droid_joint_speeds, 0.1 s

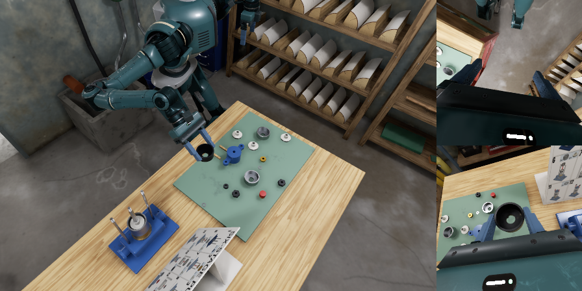R joints 118 121 -102 126 -111 64 22, 360 -532 221, 72 -18 -67, -25 -97 0, 58. L joints 110 36 -77 130 -61 98 -82, 271 97 273, 0 0 -100, 0 100 0, 110. Torso joints 382. Base. Camera 599 -1000 937, -23 56 -79, 91 41 2

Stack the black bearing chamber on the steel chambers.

[0.20, 0.42, 0.46, -0.45, 0.62, 0.39, -1.06, 0.57, -0.01, 0.00, -0.01, 0.01, -0.02, -0.01, 0.00, 0.00, 0.006, 0.000, 0.000, 0.00]
